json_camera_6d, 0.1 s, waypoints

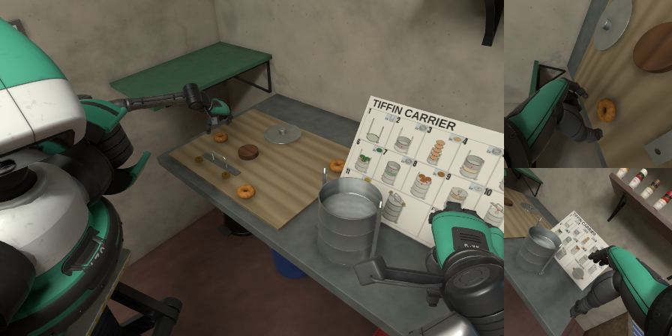R 264 128 498, 24 50 83, 30 -85 43, 96, tips 15 -12 123, 21 106 124, 4 106 125, -13 107 122, -28 104 102. L -123 -152 1276, -16 54 83, -79 43 -43, 47, tips 15 -4 124, 15 -89 125, 7 -43 74, -10 -40 66, -21 -39 60. Base. Camera 706, -10 -79 -60
{"right": {"position": [0.264, 0.128, 0.498], "rotation": [-0.926, -0.145, 0.349, 0.296, -0.852, 0.431], "gripper": 0.096, "thumb": [0.015, -0.012, 0.123], "index": [0.021, 0.106, 0.124], "middle": [0.004, 0.106, 0.125], "ring": [-0.013, 0.107, 0.122], "little": [-0.028, 0.104, 0.102]}, "left": {"position": [-0.123, -0.152, 1.276], "rotation": [0.592, 0.724, -0.354, -0.789, 0.434, -0.434], "gripper": 0.047, "thumb": [0.015, -0.004, 0.124], "index": [0.015, -0.089, 0.125], "middle": [0.007, -0.043, 0.074], "ring": [-0.010, -0.040, 0.066], "little": [-0.021, -0.039, 0.060]}, "base": [0.000, 0.000, 0.000]}

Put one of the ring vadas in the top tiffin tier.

{"right": {"position": [0.265, 0.129, 0.498], "rotation": [-0.923, -0.153, 0.353, 0.307, -0.848, 0.432], "gripper": 0.096, "thumb": [0.015, -0.012, 0.123], "index": [0.021, 0.106, 0.124], "middle": [0.004, 0.106, 0.125], "ring": [-0.013, 0.107, 0.122], "little": [-0.028, 0.104, 0.102]}, "left": {"position": [-0.120, -0.132, 1.291], "rotation": [0.594, 0.723, -0.353, -0.789, 0.437, -0.432], "gripper": 0.048, "thumb": [0.015, -0.003, 0.124], "index": [0.015, -0.089, 0.125], "middle": [0.006, -0.043, 0.074], "ring": [-0.010, -0.041, 0.065], "little": [-0.021, -0.040, 0.059]}, "base": [0.000, 0.000, 0.000]}
